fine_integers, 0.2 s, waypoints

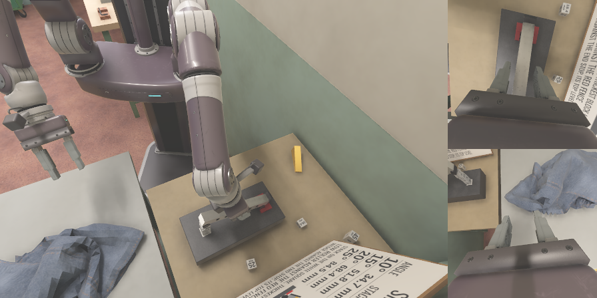R 481 -54 205, 55 38 -74, 56 -83 -1, 46. L 506 371 115, -16 30 -94, 87 49 0, 46. Base. Camera 749 323 701, -59 -1 -81, -6 100 4
48105,-5368,20476,-26245,-8069,-10025,4558,50608,37103,11467,-14302,-24473,-2531,4572,0,0,0

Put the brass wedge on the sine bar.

48042,-5353,20507,-26247,-8070,-10025,4558,50582,37013,12643,-14115,-24576,-2551,4572,-6,-20,-3
